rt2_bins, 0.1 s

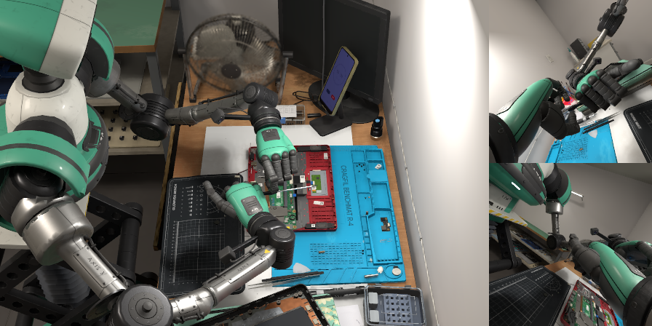R 369 -30 137, -38 61 -69, -24 66 71, 0, tips 54 100 77, 23 46 56, 5 45 53, -13 42 46, -29 41 43. L 474 -49 182, 8 -56 -82, -13 81 -57, 15, tips 17 -26 106, 17 -68 107, 6 -43 74, -10 -40 66, -22 -39 60. Base. Camera 446 -1099 1246, -2 73 -68, 100 -3 -6

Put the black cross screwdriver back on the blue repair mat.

0 128 128 128 128 128 128 255 128 128 128 128 128 128 128 128 128 128 128 128 128 128 128 128 126 126 128 128 128 216 128 128 128 128 128 128 128 128 128 128 128 128 128 128 128 128 128 128
